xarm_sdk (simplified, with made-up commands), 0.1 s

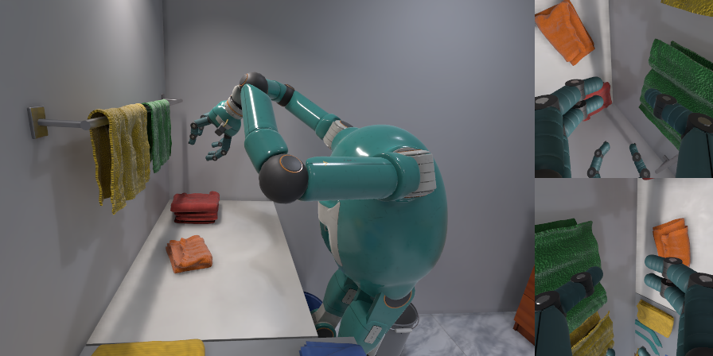R 528 -189 1179, 60 10 -79, -80 -1 -61, 46, tips 0 -32 145, 12 31 147, -12 31 146. L 527 7 1183, 58 -33 -75, 79 -1 61, 46, tips 0 32 145, 12 -31 147, -12 -31 146. Base. Camera 439 855 1356, -12 -95 -29, -99 10 6
right.set_servo_cartesian([527.8, -189.0, 1178.8, -142.6, 4.3, -86.0])
right.set_gripper_position(309)
right.move_thumb(0.0, -32.2, 145.3)
right.move_index(11.5, 30.7, 146.6)
right.move_middle(-11.5, 30.8, 146.4)
left.set_servo_cartesian([527.2, 7.3, 1183.1, 140.7, 15.0, 77.6])
left.set_gripper_position(307)
left.move_thumb(0.0, 31.8, 145.3)
left.move_index(11.5, -30.9, 146.5)
left.move_middle(-11.5, -30.9, 146.4)
base.move(0.0, 0.0, 0.0)

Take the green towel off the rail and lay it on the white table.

right.set_servo_cartesian([538.2, -195.0, 1229.8, -142.7, 4.2, -86.0])
right.set_gripper_position(311)
right.move_thumb(0.0, -32.5, 145.4)
right.move_index(11.5, 30.4, 146.8)
right.move_middle(-11.5, 31.5, 146.6)
left.set_servo_cartesian([535.7, 6.7, 1235.1, 140.4, 15.1, 77.5])
left.set_gripper_position(310)
left.move_thumb(0.0, 32.2, 145.4)
left.move_index(11.5, -30.6, 146.1)
left.move_middle(-11.5, -31.0, 145.7)
